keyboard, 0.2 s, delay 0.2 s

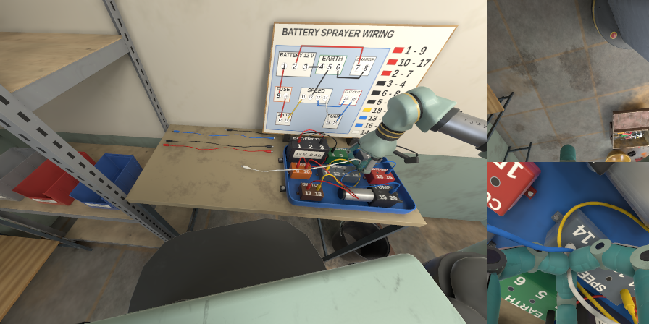R 409 456 359, 0 100 0, -98 0 -17, 2, tips 0 -8 131, 9 4 132, -9 4 132. L -411 204 51, 0 100 0, 99 0 17, 142, tips 0 82 147, 71 -41 147, -71 -41 147. Base. Head -10 50. Camera 530, 0 77 64, 100 0 0

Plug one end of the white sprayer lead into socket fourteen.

R> f2 x2 thumb 0 1 -1 index -1 -1 -1 middle 2 -1 -1
